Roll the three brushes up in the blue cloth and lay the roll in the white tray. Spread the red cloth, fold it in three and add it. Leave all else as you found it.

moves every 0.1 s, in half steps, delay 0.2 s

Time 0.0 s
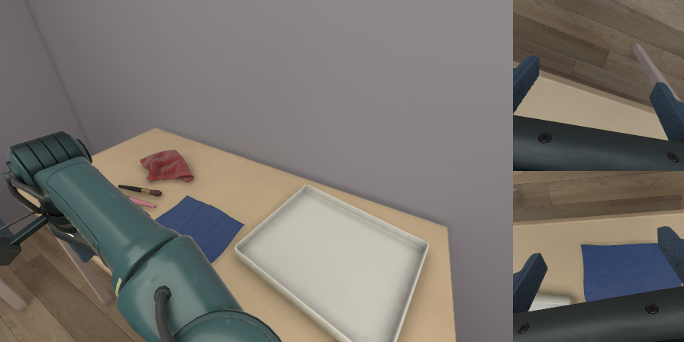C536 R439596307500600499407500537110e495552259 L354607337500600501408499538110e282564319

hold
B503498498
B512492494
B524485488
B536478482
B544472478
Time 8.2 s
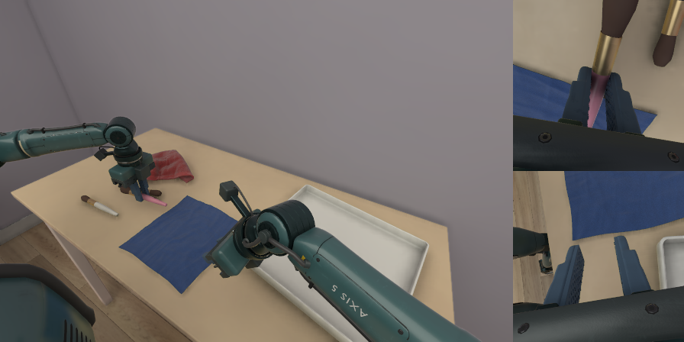C536 R479604323444575536554500584032e554565243 L417623383499600500540500592016e344572361

L588502437498514499500
L586504438498514499500
L584508442498512499500
L574516448500512500500e575502510
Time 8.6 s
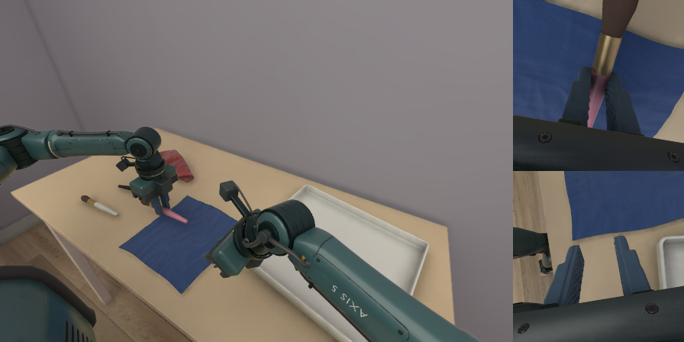C536 R479603323444575536554500584032e554566243 L436624369499600500549500587016e360572368

L546538466
L519554487501502498500
L503552497
L500538500501500498510
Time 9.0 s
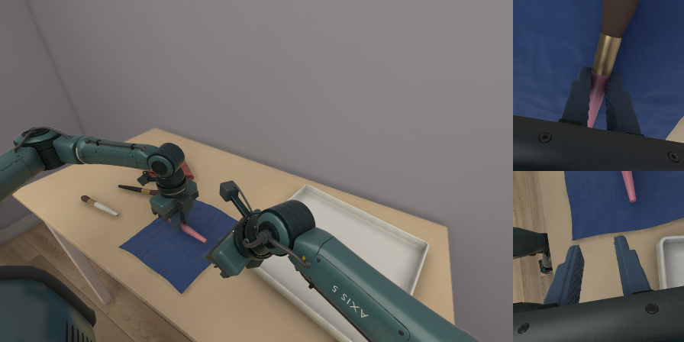C536 R479603323444575536554500584032e554566243 L450630360499600500555500584016e376574370

L500520500500500500508
hold
hold
hold
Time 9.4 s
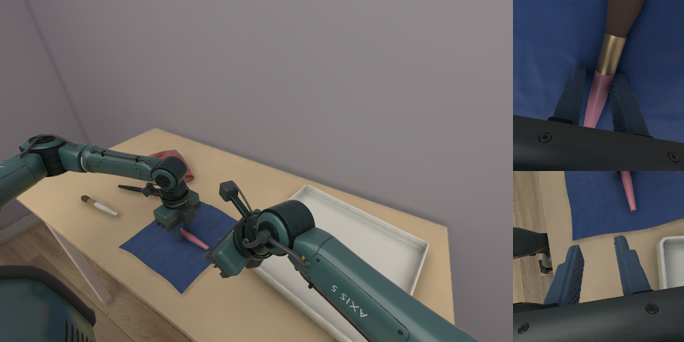C536 R479603323444575536554500584032e554566243 L450636360499600500555500584024e376578370

hold
L497476501
L496452505
L487440514501498498500
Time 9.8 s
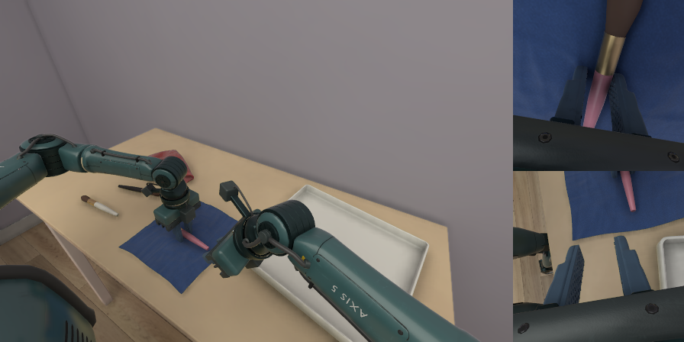C536 R479604323444575536554500584032e554566243 L450636360499600500555500584024e376578370

L472440527501496498511
L450454547500492500500
L431476563498488499500e430482490
L420490573500484500500
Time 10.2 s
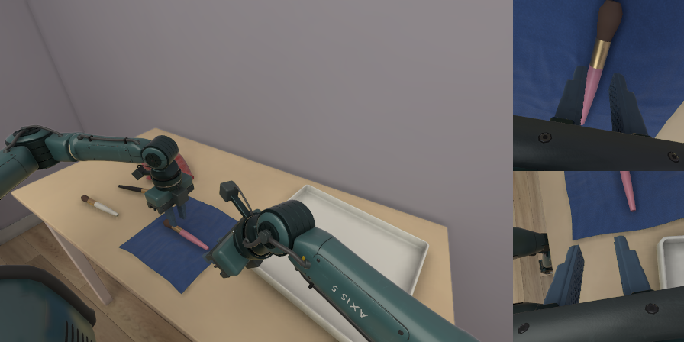C536 R479603323444575536554500584032e554566243 L445623364500600501553499585028e372573370

L417494576500484500500
L417496576500486500500
L416494578499484502500
L416494578501484503500
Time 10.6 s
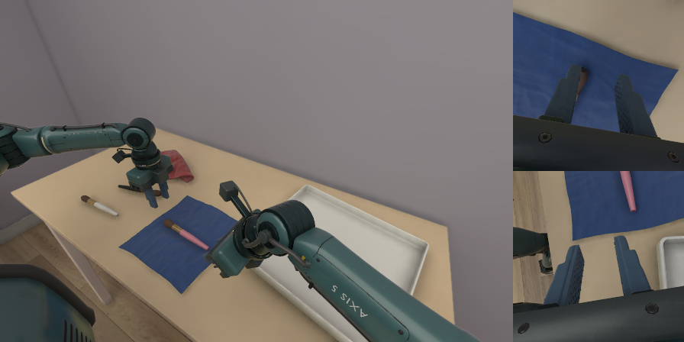C536 R479604323444575536554500584032e554565243 L428621380501600500543500590035e356571367

L417494576502486501500
L420496573502486501500
L425496567500486500500e473494487
L443496553500490500500e484494491
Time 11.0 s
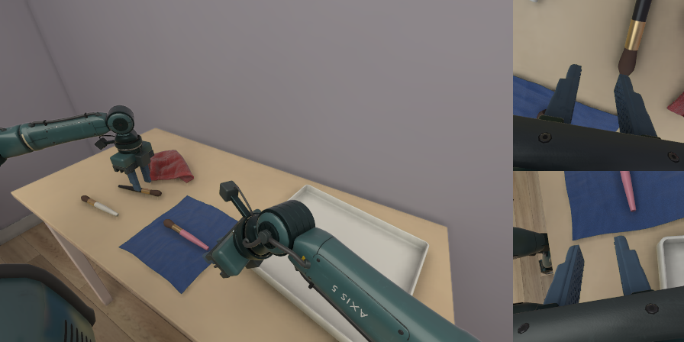C536 R479604323444575536554500584032e554565243 L409619397500600500532500595035e344571362

L461496537502492501500e490496498
L481498518e496498498
hold
L500500500
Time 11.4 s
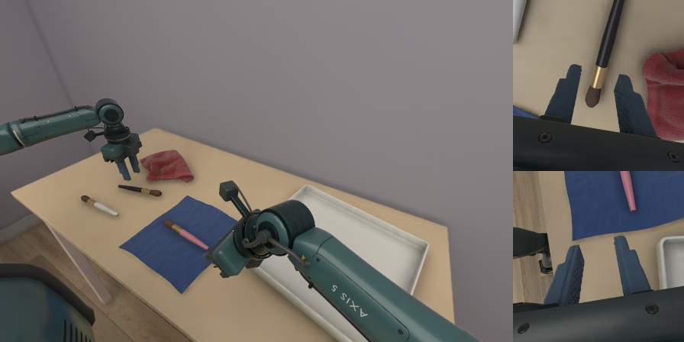C536 R479603323444575536554500584032e554565243 L398619407500600500525500597035e340570360

hold
L502504501
L505522504
L508542506
L508558506499502502500
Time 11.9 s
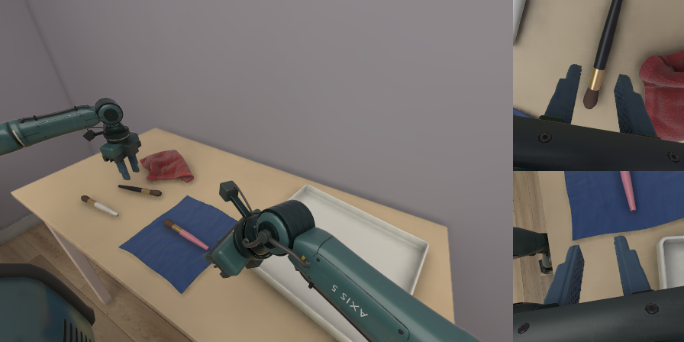C536 R479604323444575536554500584032e554565243 L398619407500600500525500597035e340570360

L508564506
L505558503
L500546500
L498526499
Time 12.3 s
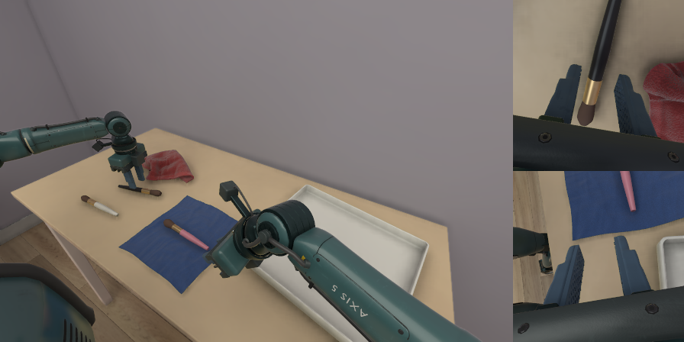C536 R479604323444575536554500584032e554565243 L400630408500600500526500596035e342574361

L500508500
hold
L500500500500500500474
hold
